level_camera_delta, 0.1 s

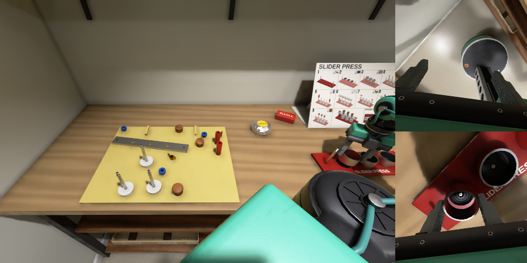R 567 467 394, 0 100 0, 86 0 -52, 56. L -461 200 -59, 0 100 0, 80 0 61, 110. Base. Head -37 42. Camera 528, 0 66 75, 100 0 0

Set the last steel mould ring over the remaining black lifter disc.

R500503500500500500489 B500500500 E501500
